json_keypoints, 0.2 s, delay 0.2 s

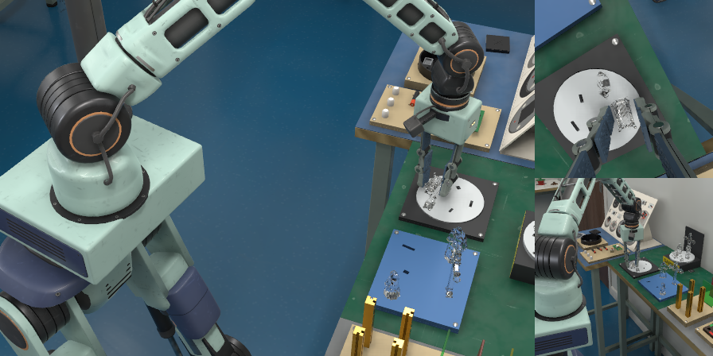R 390 456 37, 0 0 -100, -100 6 0, 31. Base. Camera 731 -580 1034, -41 60 -69, 83 55 -2
{"arm": {"points": [390.1, 455.9, 156.8, 416.0, 454.6, 36.8, 364.7, 457.6, 36.7]}, "base": [0.0, 0.0, 0.000]}

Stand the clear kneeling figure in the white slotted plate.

{"arm": {"points": [393.0, 438.8, 205.1, 421.3, 441.7, 85.1, 365.2, 436.1, 85.0]}}
